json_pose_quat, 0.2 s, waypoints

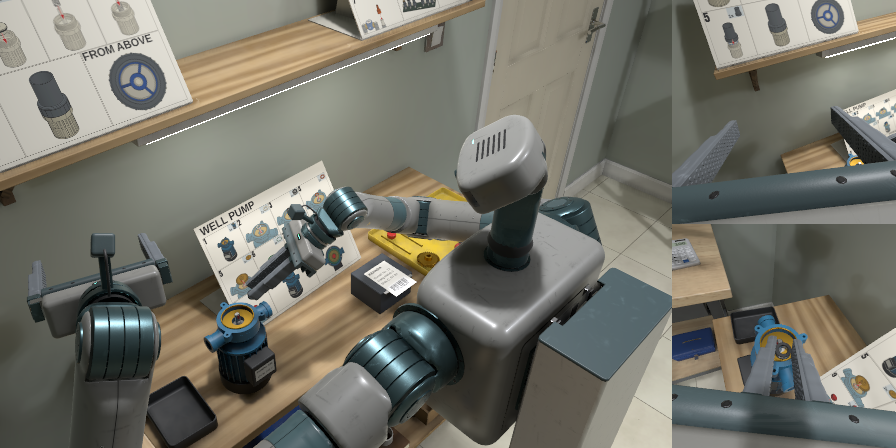R 517 163 1056, 36 68 -64, 89 -46 0, 22. L 411 480 1396, 92 -26 -28, -28 -96 -3, 128. Base. Camera -288 668 1939, 58 -54 -61, -68 -73 -1
{"right": {"position": [0.517, 0.163, 1.056], "rotation": [0.221, -0.774, -0.469, -0.363], "gripper": 0.022}, "left": {"position": [0.411, 0.480, 1.396], "rotation": [0.073, 0.792, -0.122, 0.594], "gripper": 0.128}, "base": [0.000, 0.000, 0.000]}

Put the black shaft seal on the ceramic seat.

{"right": {"position": [0.530, 0.200, 1.034], "rotation": [0.219, -0.776, -0.464, -0.367], "gripper": 0.018}, "left": {"rotation": [0.073, 0.791, -0.123, 0.594]}}
